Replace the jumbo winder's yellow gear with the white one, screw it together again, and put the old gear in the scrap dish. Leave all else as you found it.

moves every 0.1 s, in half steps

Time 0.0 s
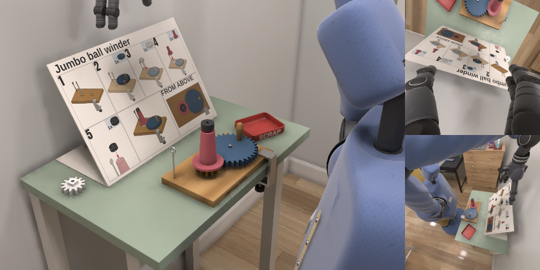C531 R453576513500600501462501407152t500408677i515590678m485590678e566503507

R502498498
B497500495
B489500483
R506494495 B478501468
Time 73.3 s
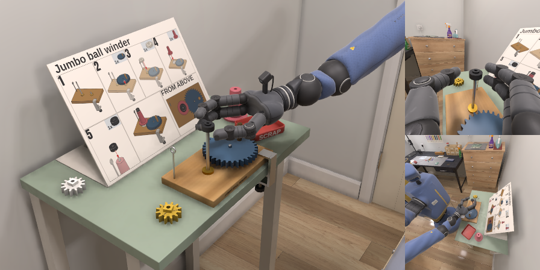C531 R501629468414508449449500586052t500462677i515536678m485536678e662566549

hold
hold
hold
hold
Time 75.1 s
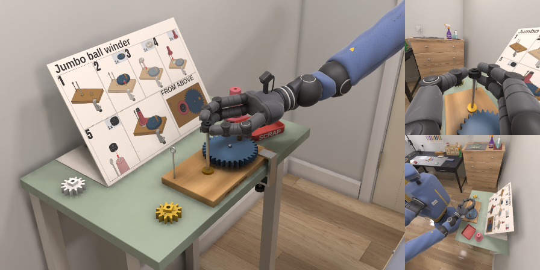C531 R501629469414507449449500586017t500480676i515520678m485520678e661565549

hold
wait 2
R500496498
R500496500
hold
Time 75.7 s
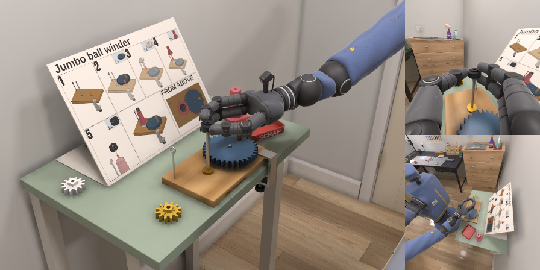C531 R501629469414507449449500586017t500480676i515519678m485519678e661565549

hold
R500490498t500502500
R502478498e520510502
R502460496e534516503
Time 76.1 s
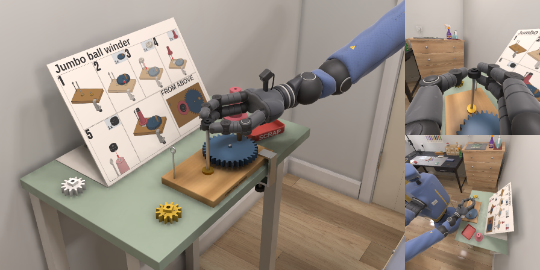C531 R501627469414507449449500586017t500479676i515519678m485519678e663565549

R502450496498500498500e543526506
R500452496476502486500e544548516
R500460498451504471500e541572526
R500474502436506464500t500503499i500498499m500498499e530566523
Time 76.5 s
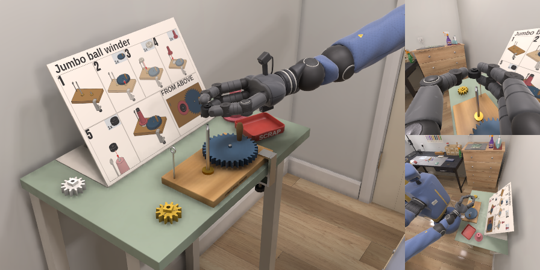C531 R501617469414507449451522585017t500480676i515519678m485519678e671574552

R500488502432506461500
R500494498428506459500i500497499m500497499
R500494496423506456500m500498500e506512503
R500494498419506454500e506506501
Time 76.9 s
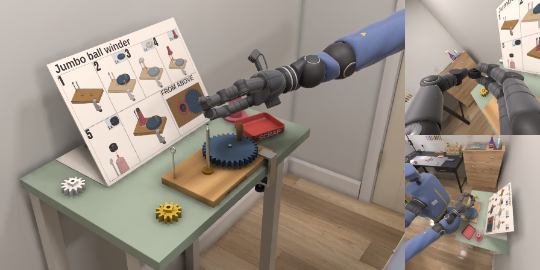C531 R501615469414506450471576559016t500480676i515519677m485519677e673579553

R500496498419506454500
R500496498419504456500e506512503
R500496500417504456500
R498496498417506454500e504510504
